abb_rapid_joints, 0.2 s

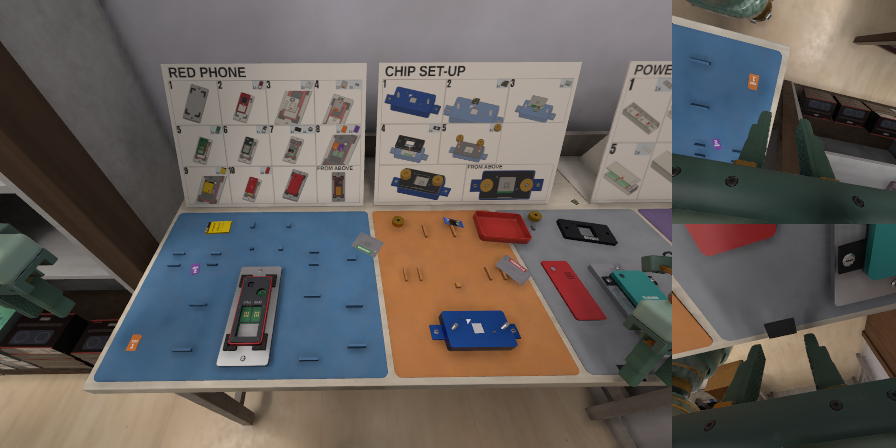R joints 82 95 -87 124 -125 114 -9, 273 -442 26, -34 1 -94, -1 -100 0, 43. L joints 127 92 -110 135 135 -118 84, 331 378 117, -1 0 -100, -2 100 0, 28. Torso joints 269. Base. Head 0 48. Camera 174 0 450, 67 0 -74, 0 -100 0
T_ROB_R: MoveAbsJ [81.7,95.2,-87.1,123.7,-125.2,113.8,-8.7], vmax, fine, tool0;
T_ROB_R: g_MoveTo 42.6;
T_ROB_L: MoveAbsJ [127.3,92.1,-109.6,135.1,134.8,-118.2,84.4], vmax, fine, tool0;
T_ROB_L: g_MoveTo 27.6;
Set_torso [268.9];
Set_base [0.0,0.0,0.0];
Set_head [0.1,47.7];

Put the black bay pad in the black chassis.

T_ROB_R: MoveAbsJ [81.2,95.0,-87.7,123.5,-125.1,112.5,-8.0], vmax, fine, tool0;
T_ROB_R: g_MoveTo 37.6;
Set_base [-0.1,0.2,0.0];
